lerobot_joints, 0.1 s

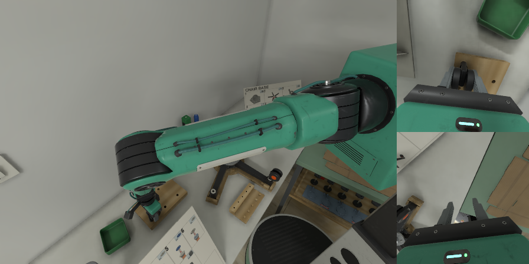R joints 73 48 -107 115 -115 69 101, 452 -206 167, 0 0 -100, -45 -89 1, 47. L joints 64 89 -124 81 97 -32 112, 266 731 60, -3 5 -100, 86 52 0, 42. Torso joints 806. Base. Camera -168 610 852, 74 -19 -65, -30 -95 -5
{"right_j1.pos": 72.9, "right_j2.pos": 47.5, "right_j3.pos": -107.2, "right_j4.pos": 115.4, "right_j5.pos": -114.7, "right_j6.pos": 69.3, "right_j7.pos": 101.4, "right_grip.pos": 43, "left_j1.pos": 64.4, "left_j2.pos": 88.8, "left_j3.pos": -124.5, "left_j4.pos": 81.5, "left_j5.pos": 97.2, "left_j6.pos": -31.7, "left_j7.pos": 111.8, "left_grip.pos": 39, "t1.pos": 805.7, "forward.pos": 0.0, "left.pos": 0.0, "turn_left.pos": 0.0}

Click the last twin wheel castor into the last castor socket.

{"right_j1.pos": 72.9, "right_j2.pos": 47.6, "right_j3.pos": -107.2, "right_j4.pos": 115.5, "right_j5.pos": -114.7, "right_j6.pos": 69.2, "right_j7.pos": 101.4, "right_grip.pos": 43, "left_j1.pos": 65.3, "left_j2.pos": 90.5, "left_j3.pos": -123.3, "left_j4.pos": 83.0, "left_j5.pos": 95.4, "left_j6.pos": -33.6, "left_j7.pos": 112.4, "left_grip.pos": 29, "t1.pos": 805.9, "forward.pos": 0.0, "left.pos": 0.0, "turn_left.pos": 0.0}
